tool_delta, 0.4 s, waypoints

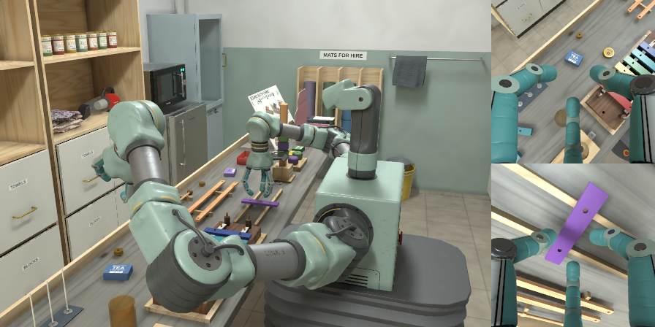R 46 600 1571, 0 100 0, -31 0 -95, 44, tips 0 -30 147, 26 15 147, -26 15 146. L -262 338 950, -32 67 67, 63 -37 68, 43, tips 0 30 147, 26 -15 146, -25 -15 147. Base. Camera 665, 0 30 95, 100 1 0

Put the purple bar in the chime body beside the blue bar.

R500503540500500501499i500500500m500500500 L500500500500500500501t500500500i500499500m500500500 B500500500
